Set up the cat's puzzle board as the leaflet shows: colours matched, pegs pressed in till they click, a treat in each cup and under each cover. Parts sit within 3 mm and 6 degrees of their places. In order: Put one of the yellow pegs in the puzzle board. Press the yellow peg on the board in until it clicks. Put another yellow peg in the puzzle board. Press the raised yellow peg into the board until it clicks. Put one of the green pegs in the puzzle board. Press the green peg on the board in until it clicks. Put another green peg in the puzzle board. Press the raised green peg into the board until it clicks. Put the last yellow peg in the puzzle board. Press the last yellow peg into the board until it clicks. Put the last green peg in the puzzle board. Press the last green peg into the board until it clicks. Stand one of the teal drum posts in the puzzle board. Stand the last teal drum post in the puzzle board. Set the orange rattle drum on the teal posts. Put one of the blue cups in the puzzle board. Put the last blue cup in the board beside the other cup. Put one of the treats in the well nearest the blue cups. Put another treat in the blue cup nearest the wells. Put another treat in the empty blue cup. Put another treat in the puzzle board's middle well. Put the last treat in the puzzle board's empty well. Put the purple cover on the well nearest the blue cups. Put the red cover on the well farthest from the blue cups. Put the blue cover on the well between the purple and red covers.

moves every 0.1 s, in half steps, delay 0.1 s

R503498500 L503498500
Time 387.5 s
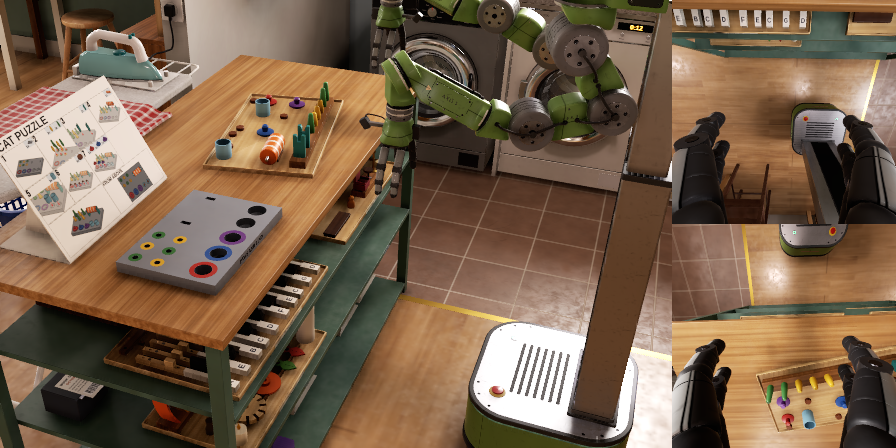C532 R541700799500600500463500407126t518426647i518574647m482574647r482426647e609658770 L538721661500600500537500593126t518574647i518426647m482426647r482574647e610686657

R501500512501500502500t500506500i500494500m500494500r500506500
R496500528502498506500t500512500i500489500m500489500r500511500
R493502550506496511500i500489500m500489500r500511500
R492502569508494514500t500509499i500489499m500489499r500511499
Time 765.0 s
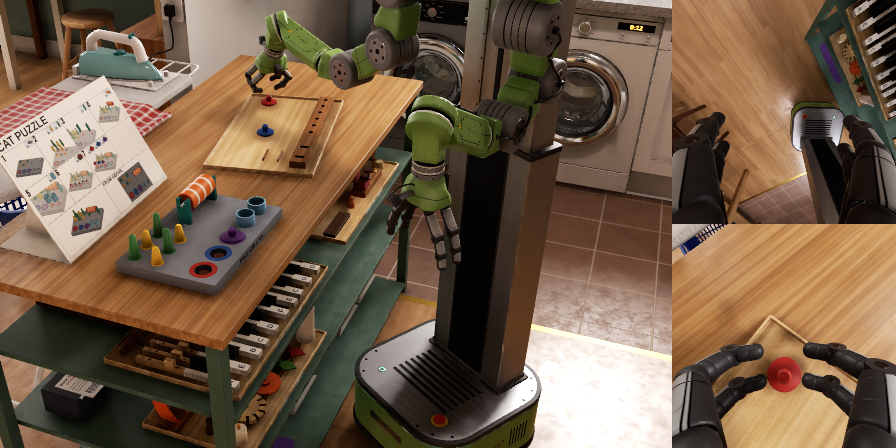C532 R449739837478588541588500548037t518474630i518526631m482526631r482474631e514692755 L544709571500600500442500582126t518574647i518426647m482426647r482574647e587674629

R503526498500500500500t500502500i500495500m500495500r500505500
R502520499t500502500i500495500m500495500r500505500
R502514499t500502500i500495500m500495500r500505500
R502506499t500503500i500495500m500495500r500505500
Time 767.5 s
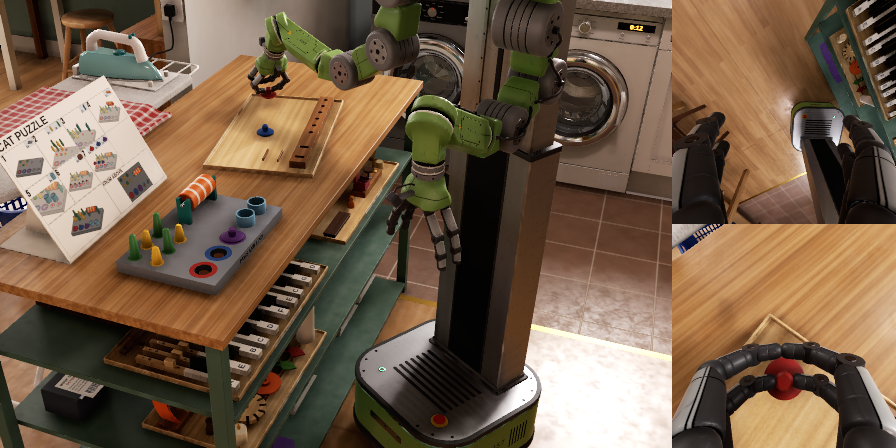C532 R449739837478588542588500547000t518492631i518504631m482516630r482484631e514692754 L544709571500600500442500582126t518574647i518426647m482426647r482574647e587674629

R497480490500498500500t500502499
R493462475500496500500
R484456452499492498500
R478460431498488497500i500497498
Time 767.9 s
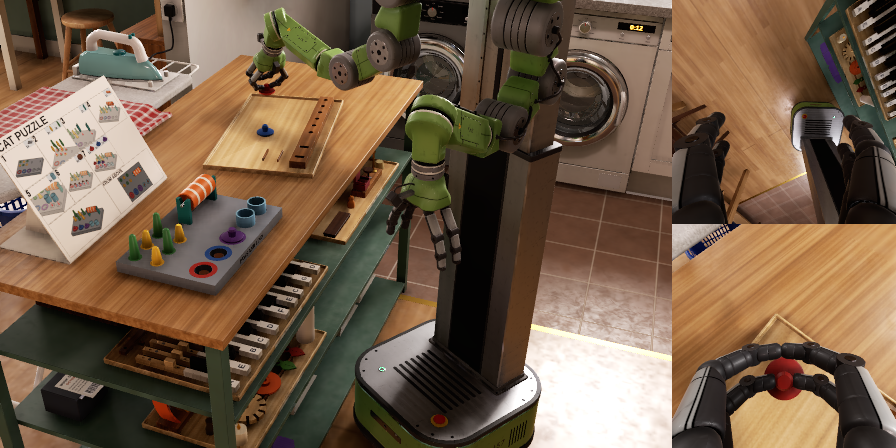C532 R447734832477588541587499550000t518492631i518504631m482516630r482484631e514692752 L544709572500600500442500582126t518574647i518426647m482426647r482574647e587674629

R469462413496484498500t500501499
R463466402495480496500
R461470396496478495500
R460474395496478495500
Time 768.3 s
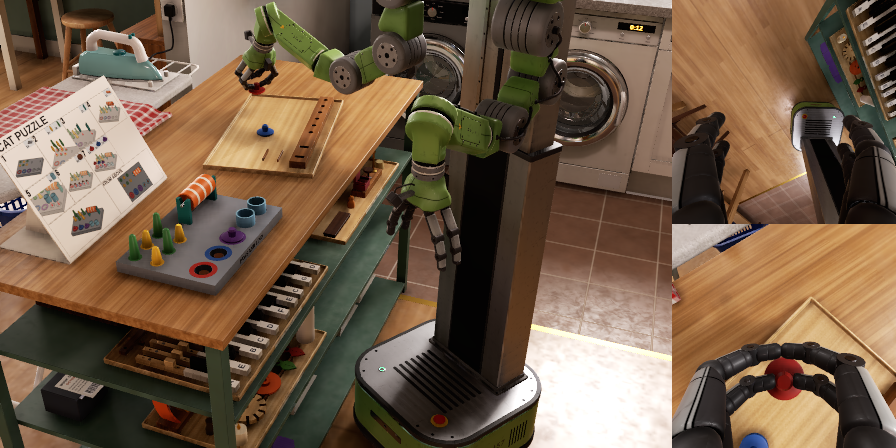C532 R440727815475590536580499560000t518491631i518504631m482516630r482484631e514691747 L544709571500600500442500582126t518574647i518426647m482426647r482574647e587674629

R462478393496478495500
R460478395498478497500
R459480393496476498500
R460480395496476498500
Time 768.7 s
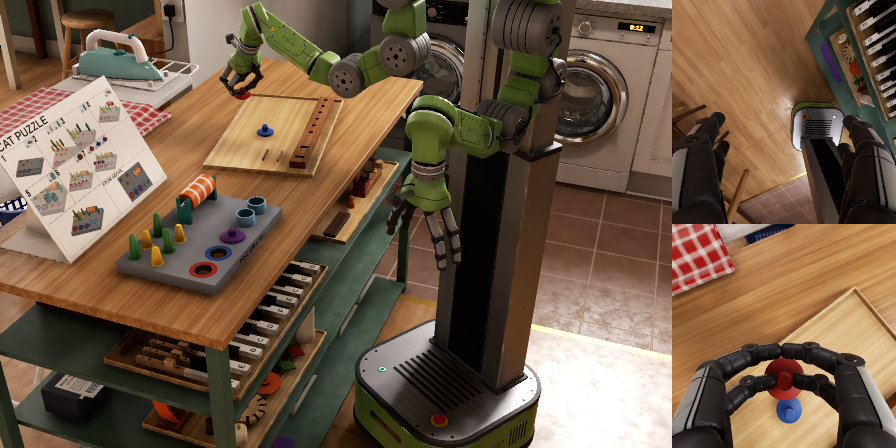C532 R430722790471591530568497573000t518491631i518504631m482516630r482484631e513691738 L544709571500600500442500582126t518574647i518426647m482426647r482574647e587674629

R462482393498476497500
R462484393498476497500
R462484393498476497500
R463484395499476498500
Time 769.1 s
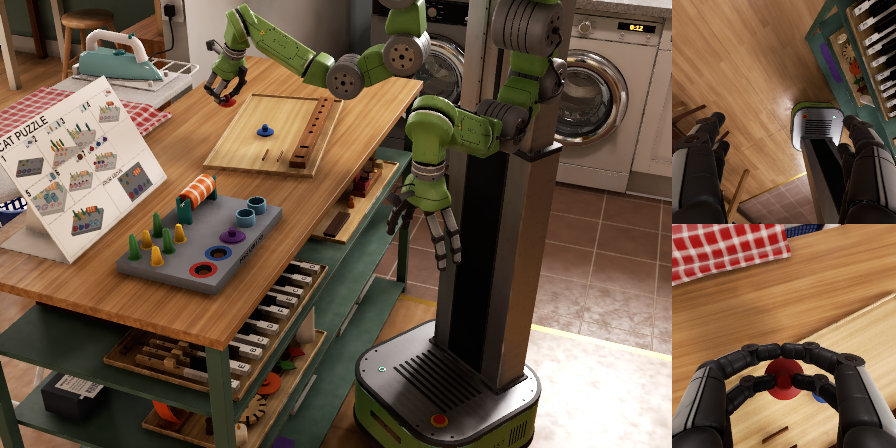C532 R422719770469592525556497583000t518491631i518504631m482516630r482484631e511690734 L544709571500600500442500582126t518574647i518426647m482426647r482574647e587674629

R465486394499476498500t500501499
R466486393497476500500i500498498
R468486391497476500500
R472488391497476500500
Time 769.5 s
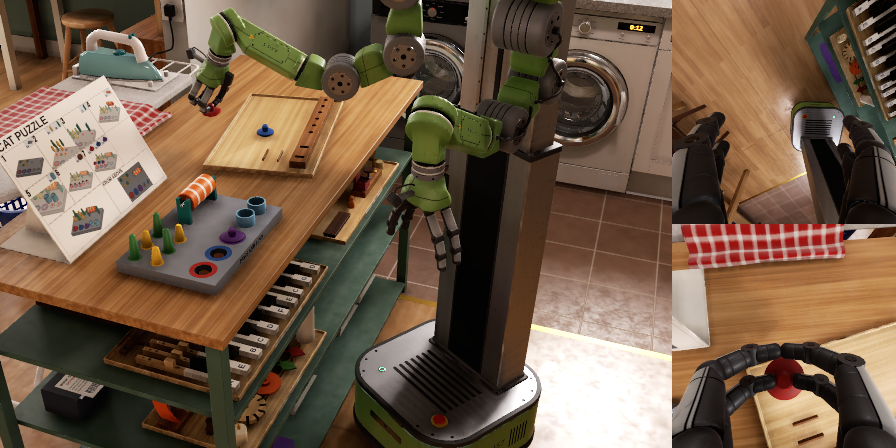C532 R414717747466592519541496591000t518491630i518504630m482516630r482484631e507688729 L544709571500600500442500582126t518574647i518426647m482426647r482574647e587674629

R477488390500476500500
R479488390500476500500
R481490389498476501500
R485490388498478501500
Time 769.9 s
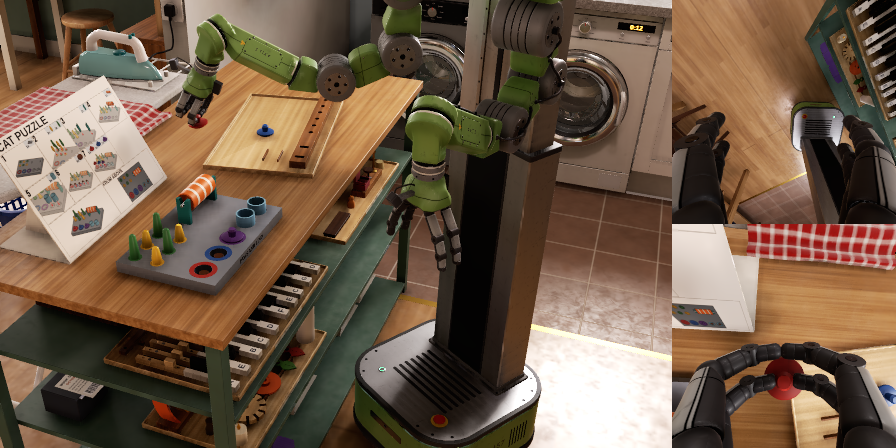C532 R408715724464592513525496597000t518491630i518504630m482516630r482484631e503685722 L544709571500600500442500582126t518574647i518426647m482426647r482574647e587674629

R488492388498478501500
R493492388498478501500
R497494387498478501500
R500494387498478504500
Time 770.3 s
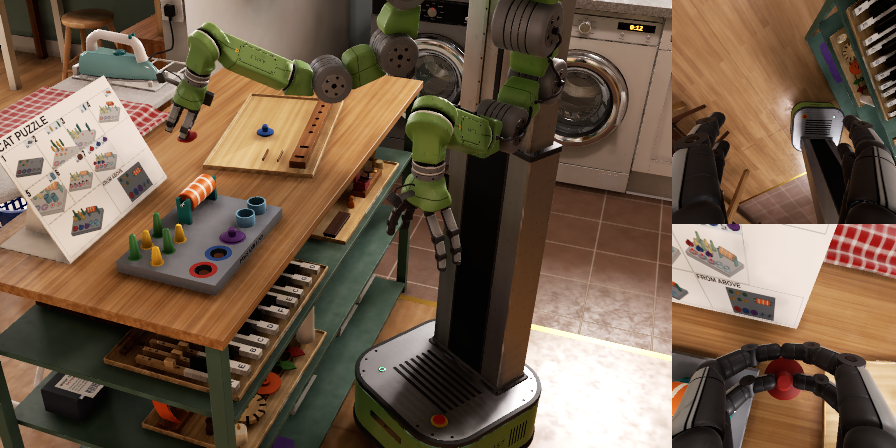C532 R405713700462592508509496599000t518491630i518504630m482516630r482484631e499683714 L544709571500600500442500582126t518574647i518426647m482426647r482574647e587674629

R503496388498478504500
R507496387497480502500
R511498389498480501500
R514500386497480502500
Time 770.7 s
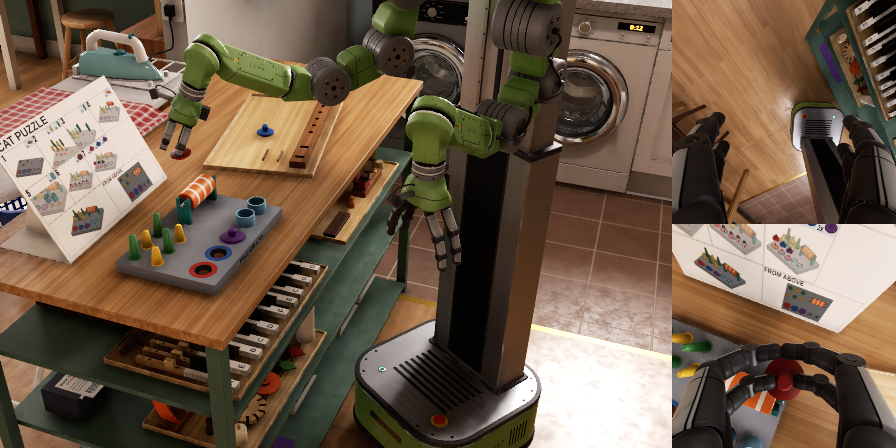C532 R406713675460592501494496600000t518491630i518504630m482516630r482484631e497681706 L544709571500600500442500582126t518574647i518426647m482426647r482574647e587674629

R518502388497480502500
R522502390497480502500
R525504391498480504500
R528508391498480504500
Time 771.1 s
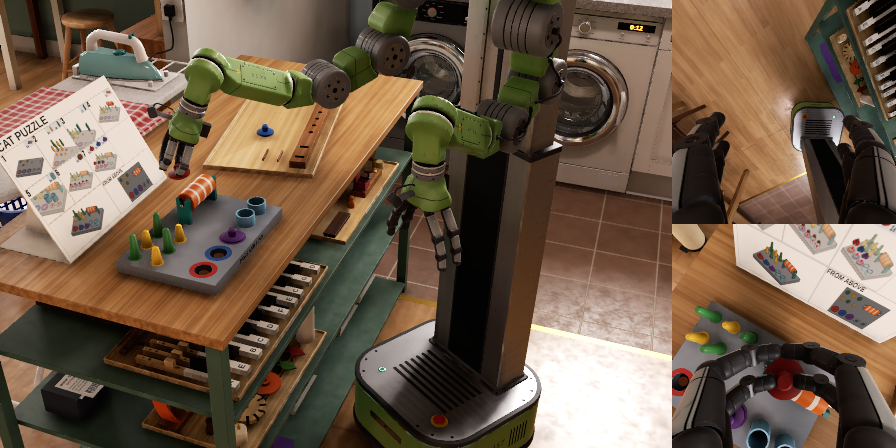C532 R409714651459591495480497598000t518491630i518504630m482516630r482484631e497679696 L544709571500600500442500582126t518574647i518426647m482426647r482574647e587674629

R532512393495482504500
R535514393495482504500
R539518395495482504500
R539524400497482502500
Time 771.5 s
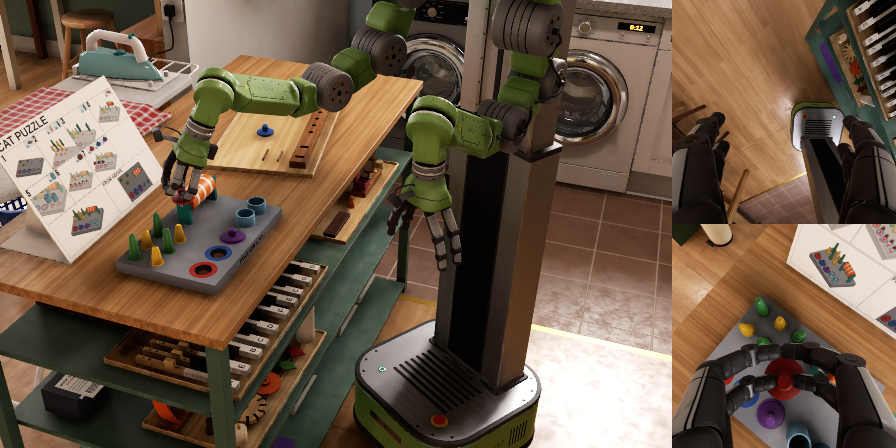C532 R415717627458590488467498594000t518491630i518504630m482516630r482484631e498677687 L544709571500600500442500582126t518574647i518426647m482426647r482574647e587674629

R542534403497482502500
R540540407495484504500
R536548422495488504500
R531552441494490502500
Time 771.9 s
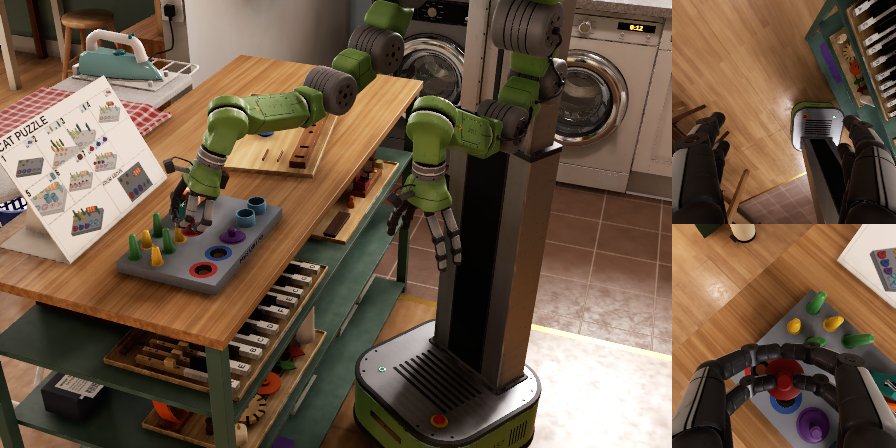C532 R424724606459589482457498590000t518491630i518504630m482516630r482484631e500675678 L544709571500600500442500582126t518574647i518426647m482426647r482574647e587674629

R521554464496492501500
R511548482
R505536494498498501500
R501522502
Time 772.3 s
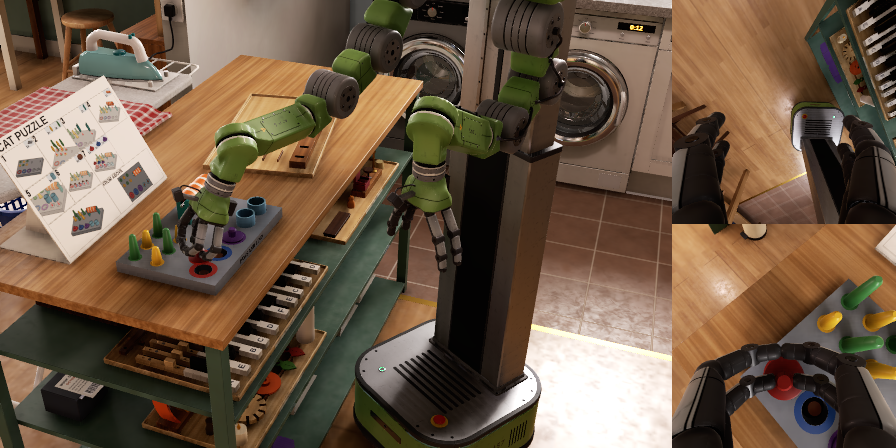C532 R427735599459589479453499588000t518491630i518504630m482516630r482484631e501675673 L544709571500600500442500582126t518574647i518426647m482426647r482574647e587674629

R501510504
hold
hold
hold
hold
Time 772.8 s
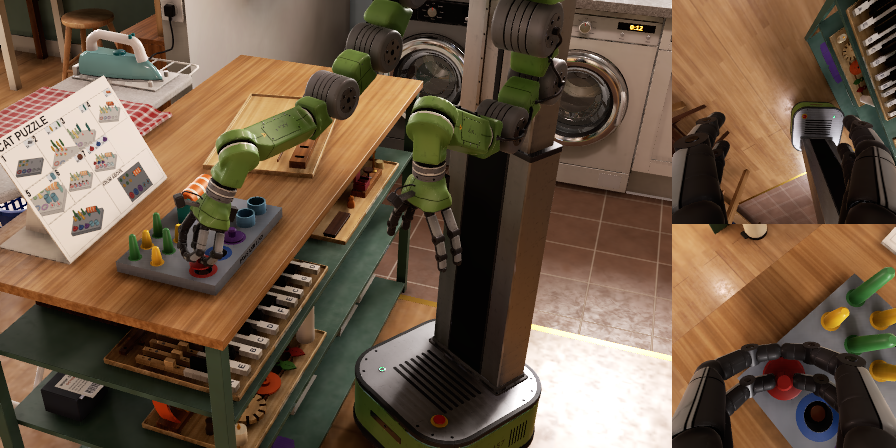C532 R427737599459588478452500588000t518491630i518504630m482516630r482484631e501676673 L544709571500600500442500582126t518574647i518426647m482426647r482574647e587674629

R500498503
R499498506
R498498507
hold
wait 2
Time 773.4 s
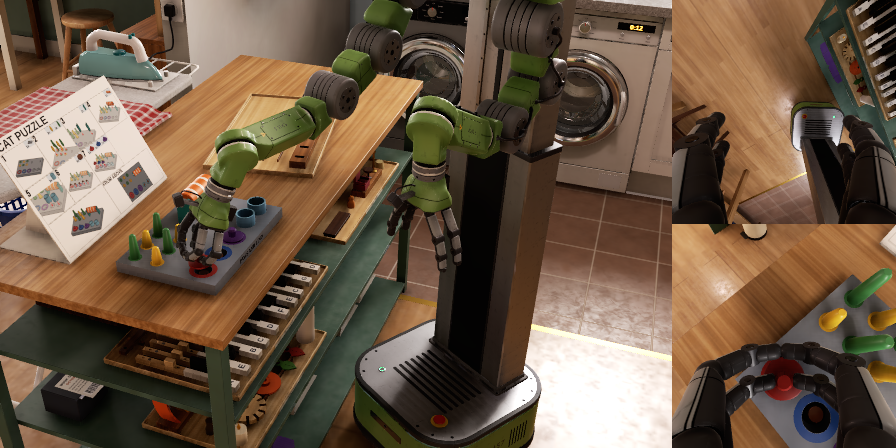C532 R427737599459588478453500588000t518491630i518504630m482516630r482484631e501676674 L544709571500600500442500582126t518574647i518426647m482426647r482574647e587674629

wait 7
Ri500497498
R504500502
R508504501498500501500i500497499
R508508501497500502500
R507510502
R502508503
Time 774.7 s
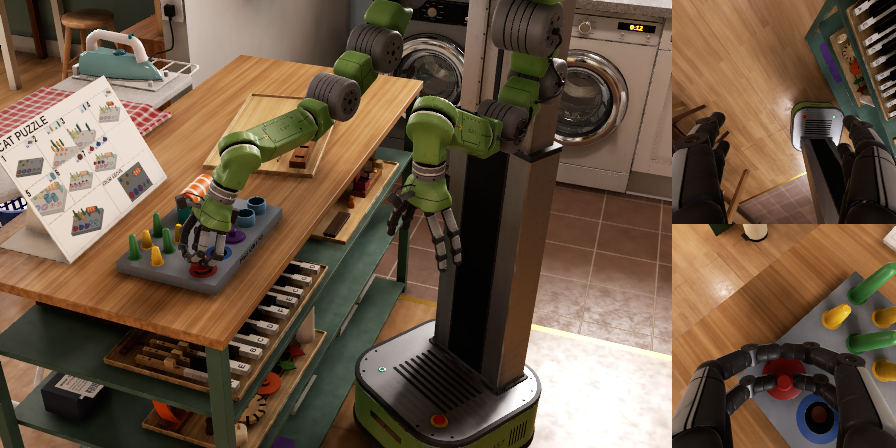C532 R428739599458588477453500588000t518491630i518504630m482516630r482484631e502677674 L544709571500600500442500582126t518574647i518426647m482426647r482574647e587674629

R501508502
R500508503
R502508503
R501506504
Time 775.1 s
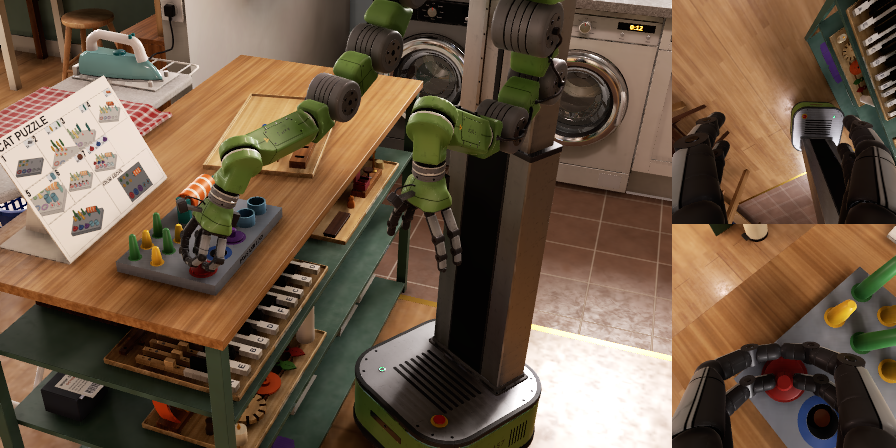C532 R428741599458588477453500588000t518491630i518504631m482516630r482484631e502678674 L544709571500600500442500582126t518574647i518426647m482426647r482574647e587674629

hold
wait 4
R501498502t500499500i500501499m500499499r500502499
Rt500491501i500511501m500504500r500496500
Rt500483501i500522500m500510500r500491500
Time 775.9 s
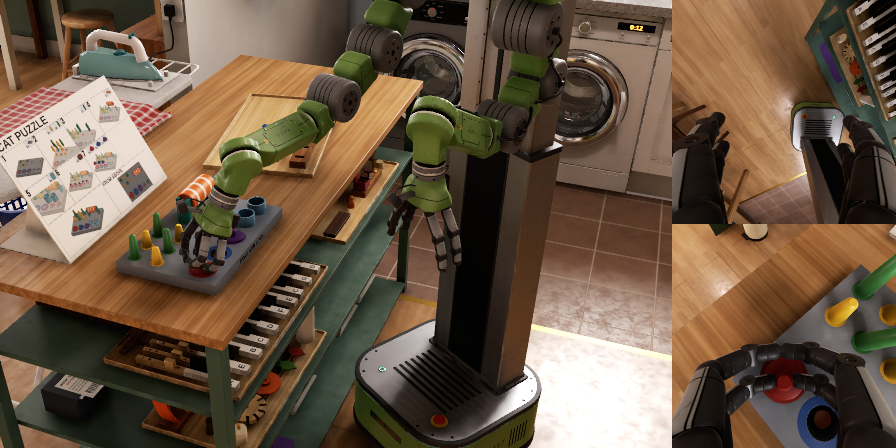C532 R428742599458588477453500588000t518490630i518504630m482516630r482484631e502678674 L544709571500600500442500582126t518574647i518426647m482426647r482574647e587674629

Rt500483500i500523500m500510500r500490500
Ri500516500m500508500r500492500
hold
Rt500499500i500502500
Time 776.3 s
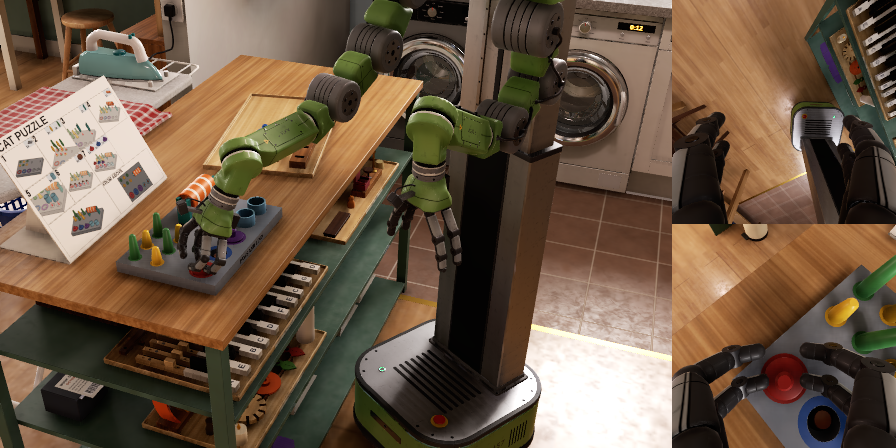C532 R428742599458588477453500588036t518473631i518526631m482525630r482475631e502678674 L544709571500600500442500582126t518574647i518426647m482426647r482574647e587674629

hold
Rt500501500i500499500
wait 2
R502494503
R502486503
